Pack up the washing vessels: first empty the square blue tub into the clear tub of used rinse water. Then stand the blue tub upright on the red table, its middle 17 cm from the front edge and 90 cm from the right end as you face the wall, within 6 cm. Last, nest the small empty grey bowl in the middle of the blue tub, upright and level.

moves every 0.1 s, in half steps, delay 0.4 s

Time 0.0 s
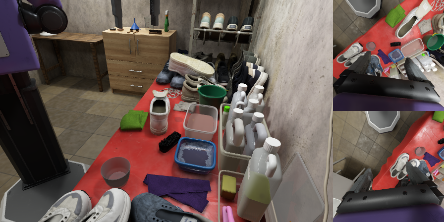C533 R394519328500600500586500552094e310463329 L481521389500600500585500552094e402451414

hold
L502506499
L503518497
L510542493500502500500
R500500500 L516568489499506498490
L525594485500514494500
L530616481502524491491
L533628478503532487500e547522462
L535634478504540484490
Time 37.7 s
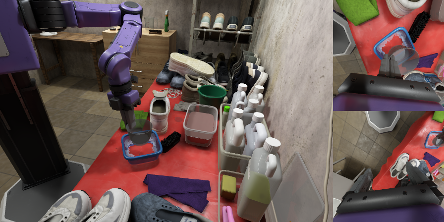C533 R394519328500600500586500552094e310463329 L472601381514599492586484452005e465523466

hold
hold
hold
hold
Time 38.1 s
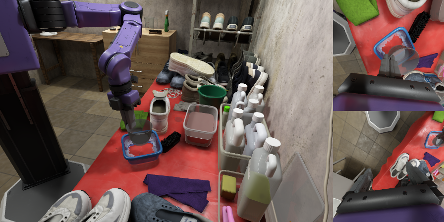C533 R394519328500600500586500552094e310463329 L472601381514599492586484452005e465523466

hold
hold
L500508500
L500520500
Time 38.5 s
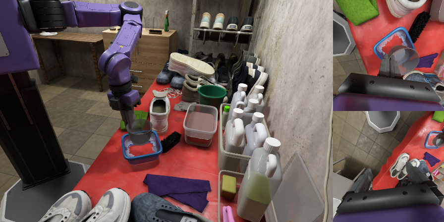C533 R394519328500600500586500552094e310463329 L472601381514599492586484452005e465523466

L500540500
L500556500
L500562500
L500556500
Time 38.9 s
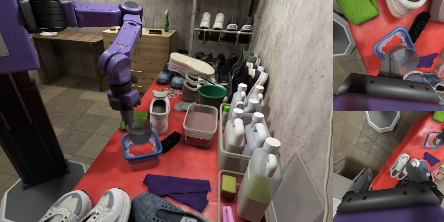C533 R394519328500600500586500552094e310463329 L472601381514599492586484452005e465523465

L500544500
L500532500
L498522501
L498516501
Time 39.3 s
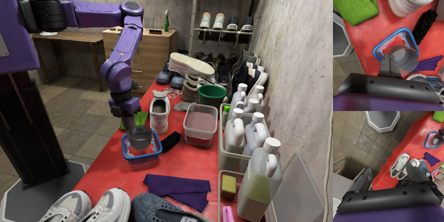C533 R394519328500600500586500552094e310463329 L472610381514599492586484452005e466523462

hold
L500504500
hold
hold
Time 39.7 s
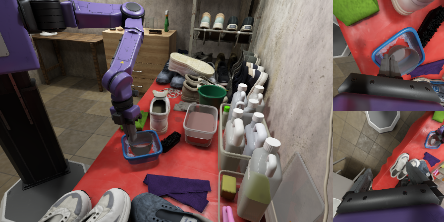C533 R394519328500600500586500552094e310463329 L472615381514599492586484452005e467523460

hold
hold
hold
hold
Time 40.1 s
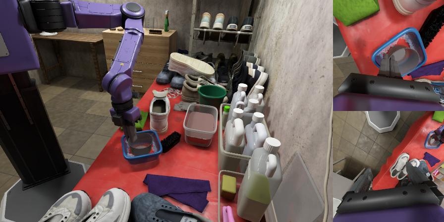C533 R394519328500600500586500552094e310463329 L472616381514599492586483452005e467524460

L500500500500500500512
hold
hold
L500492500
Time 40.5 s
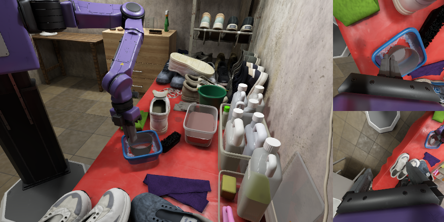C533 R394519328500600500586500552094e310463329 L472616381514599492586483452005e467524460

L500480500
L494456502
L487430506500500500539
L475406515
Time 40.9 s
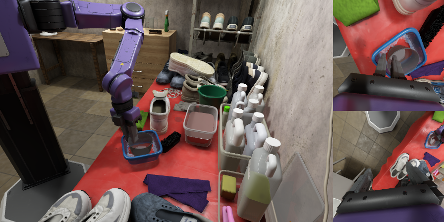C533 R394519328500600500586500552094e310463329 L472616381514599492586484452017e467524460

L461390525500500500540
L450390535501500502534
L441400542501500502520
L446422538
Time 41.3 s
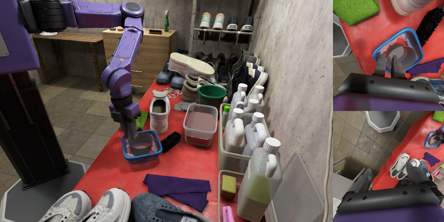C533 R394519328500600500586500552094e310463329 L471609381514599492586483452049e465523465

L458444528502502499500
L474468518
hold
hold
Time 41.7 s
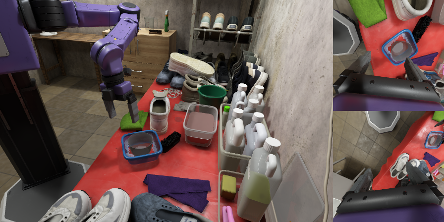C533 R394519328500600500586500552094e310463329 L463592387514599491586484452094e459524475

hold
hold
hold
hold
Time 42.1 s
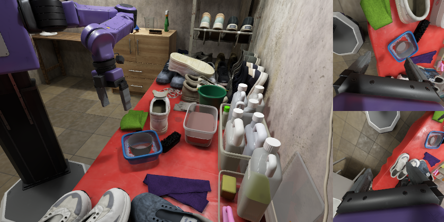C533 R394519328500600500586500552094e310463329 L459586390514599492586483451094e457525478

L500498500
hold
hold
L500500500
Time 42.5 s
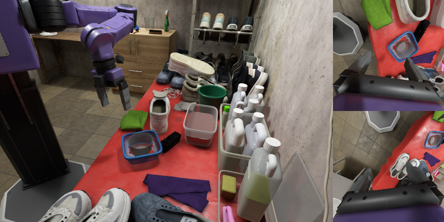C533 R394519328500600500586500552094e310463329 L459586390514599492586484451094e457525478

hold
hold
hold
hold
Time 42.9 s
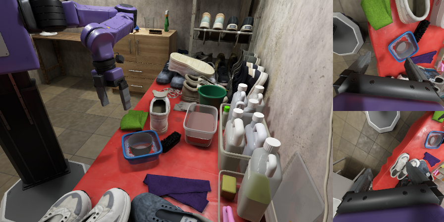C533 R394519328500600500586500552094e310463329 L459586390514599492586484451094e457525478

hold
hold
hold
hold
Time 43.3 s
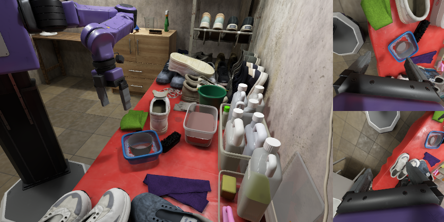C533 R394519328500600500586500552094e310463329 L459586390514599492586484451094e457525478

hold
hold
hold
hold
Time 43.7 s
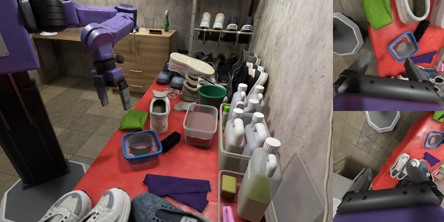C533 R394519328500600500586500552094e310463329 L459586390514599492586484451094e457525478

hold
hold
hold
hold
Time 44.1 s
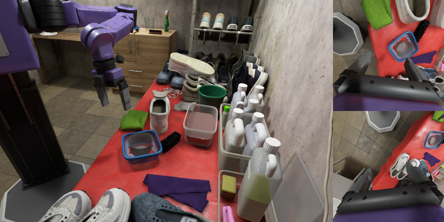C533 R394519328500600500586500552094e310463329 L459586390514599492586484451094e457525478

hold
hold
hold
hold
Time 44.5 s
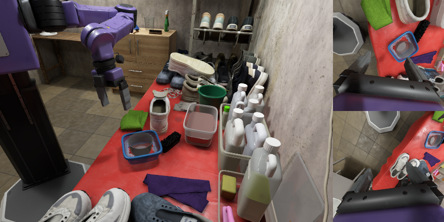C533 R394519328500600500586500552094e310463329 L459586390514599492586484451094e457525478

hold
hold
hold
hold
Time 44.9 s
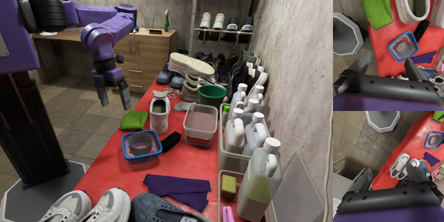C533 R394519328500600500586500552094e310463329 L459586390514599492586484451094e457525478

hold
hold
hold
hold
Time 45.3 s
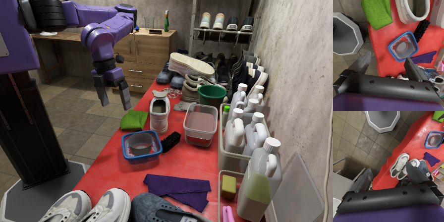C533 R394519328500600500586500552094e310463329 L459586390514599492586484451094e457525478

done
